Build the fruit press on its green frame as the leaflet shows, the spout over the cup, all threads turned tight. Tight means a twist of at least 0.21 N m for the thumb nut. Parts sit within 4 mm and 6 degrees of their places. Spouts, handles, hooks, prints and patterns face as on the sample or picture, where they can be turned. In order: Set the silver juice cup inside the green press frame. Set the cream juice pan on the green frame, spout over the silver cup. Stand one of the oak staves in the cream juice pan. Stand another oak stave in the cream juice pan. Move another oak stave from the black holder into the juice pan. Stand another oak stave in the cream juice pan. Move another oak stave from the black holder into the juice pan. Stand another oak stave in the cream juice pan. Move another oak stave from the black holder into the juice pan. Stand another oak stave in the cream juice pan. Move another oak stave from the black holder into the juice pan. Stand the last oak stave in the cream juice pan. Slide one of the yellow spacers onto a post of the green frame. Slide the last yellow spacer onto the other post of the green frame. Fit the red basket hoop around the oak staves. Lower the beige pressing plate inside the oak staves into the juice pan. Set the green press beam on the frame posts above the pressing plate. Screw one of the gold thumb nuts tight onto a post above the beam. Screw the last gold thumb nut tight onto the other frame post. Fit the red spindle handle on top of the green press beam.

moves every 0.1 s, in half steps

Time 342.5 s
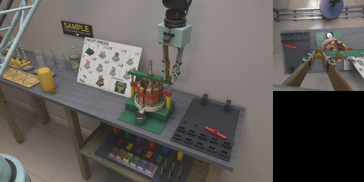C534 R536625468500600500423499564033e460472409

R500496500
R500502500500498500500
R500504500500488500500
R499502499500474500500
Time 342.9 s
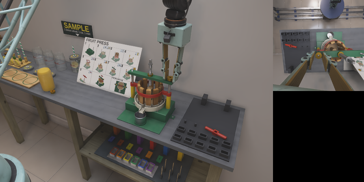C534 R536625468500600501421500561037e460472408

R500502500500450500500
R500500500500430500500
R500500500500420500500
R500500500499420501500
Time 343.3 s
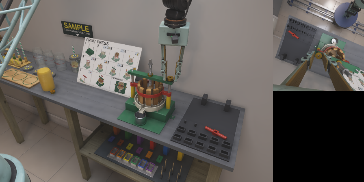C534 R536625468500600501402500518037e460472409

R500500500499428501500
R500500500500442500500
R500500500500456500500
R500500500500470500500
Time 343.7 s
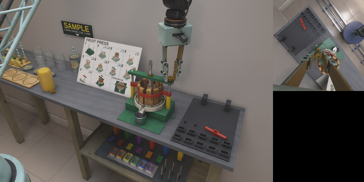C534 R536625468499600500404499473037e460473409

R500500500500484500500
hold
hold
R500500500500502500487
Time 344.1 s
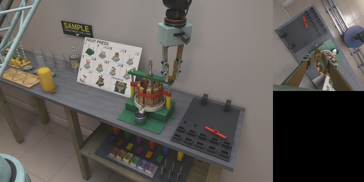C534 R536625468499600500406499466037e460473409

R500500500
R500500500500500500500
hold
hold
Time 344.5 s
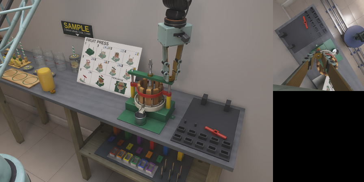C534 R536625468499600500406499466030e460473409

hold
R500500500500502500491
R500500500500518500500
R500500500500532500500
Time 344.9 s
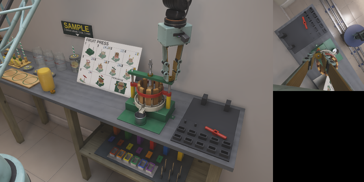C534 R536625468499600500404499471029e460473409

R500500500500534500500
R500500500500528500500
R500500500500516500500
hold
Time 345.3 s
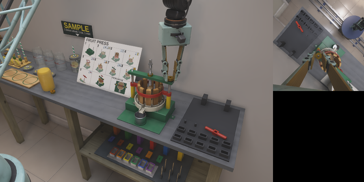C534 R536625468499600500400499491029e460473409

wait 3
R500502500
hold
hold
R500502500500512500500
R500502500500522500500
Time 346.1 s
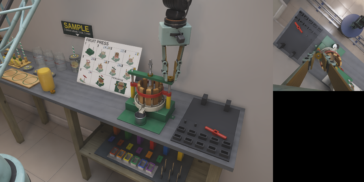C534 R536625468499600500400499497029e460473409

R500502500500522500500
R500502500500516500500
R500502500500510500500
hold
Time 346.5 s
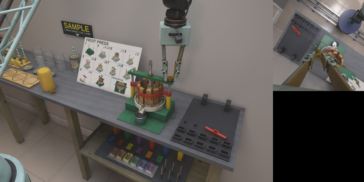C534 R536625468499600500400499507029e460473409

hold
R500502500500518500500
R500502500500536500500
R501502501500538500500
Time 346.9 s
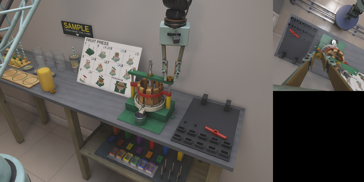C534 R536625468499600500403499523029e460473409

R501502501500532500500
R501502501500520500500
hold
hold
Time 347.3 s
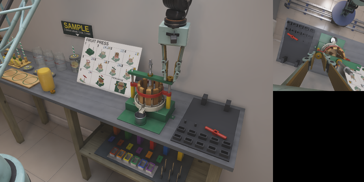C534 R536625468499600500406499533029e460473409

R501502501500504500510
hold
hold
hold
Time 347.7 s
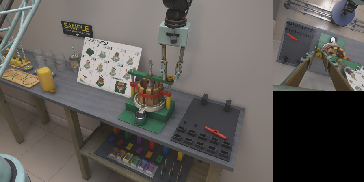C534 R536625468499600500406499534039e460473409

hold
hold
R496478499500498500500
R490456499500494500503
R471444496500482500500
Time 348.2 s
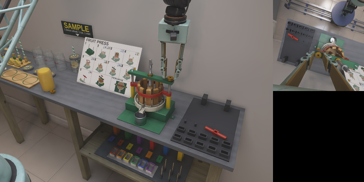C534 R535620468499600500405499533039e458471407

R457450494499472501500
R444468493497466500500
R442490493497464500500
R442508496496462502500
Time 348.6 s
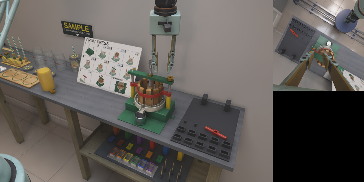C534 R524613467500600499400500509043e448464404

R445512496497462503500
R443516498497464503500
R445516496497464503500
R442516499497462500500
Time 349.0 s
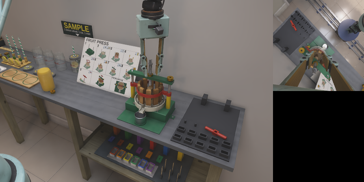C534 R512617466501600498402500480043e442461404

R443516498497462500500
R443516500499464501500
R446516500499464501500
R443516500499464501500
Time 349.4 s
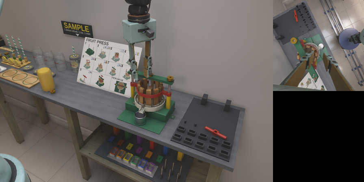C534 R499620466502600497412501453043e436458405

R444514503499464501500
R446516503499462501500
R446516503497462500500
R445516505497464500500
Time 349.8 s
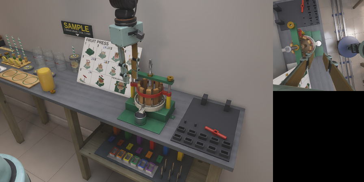C534 R487624467504600496428500430043e430456406

R445516507499464501500
R447516506499464501500
R448516507499464501500
R447516509500462500500
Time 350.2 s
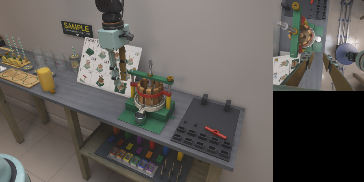C534 R475627468506600496450500413043e424455408

R447516509500462500500
R448516510500464500500
R450516511499464501500
R450516511499464501500
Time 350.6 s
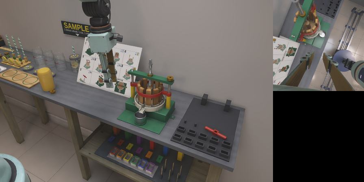C534 R464631470509600498477500403043e418454410

R447516511500464500500
R448516513501464501500
R448516513501462501500
R450516517501462501500
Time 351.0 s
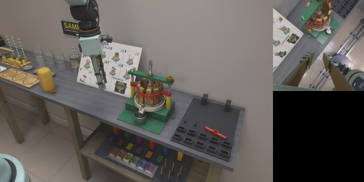C534 R453635473510599500506499400043e413454412

R448516516500464500500
R448516516500464500500
R450516517501462501500
R450516517501462501500
